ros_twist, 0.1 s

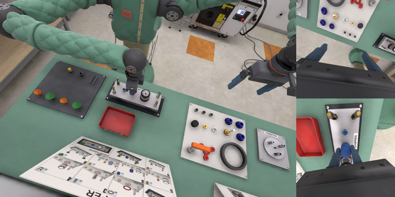R 676 96 83, -1 0 -100, -100 -4 1, 30. L 688 532 273, 0 0 -100, 0 -100 0, 110. Base. Camera 1011 140 678, -45 6 -89, -14 98 13

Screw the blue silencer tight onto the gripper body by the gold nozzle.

right_twist: {linear: {x: 0.000, y: 0.002, z: 0.008}, angular: {x: -0.08, y: -0.04, z: -1.98}}
right_gripper: {position: 0.019}
left_twist: {linear: {x: 0.000, y: 0.000, z: 0.000}, angular: {x: 0.00, y: 0.00, z: 0.00}}
left_gripper: {position: 0.110}
cmd_vel: {linear: {x: 0.000, y: 0.000}, angular: {z: 0.00}}
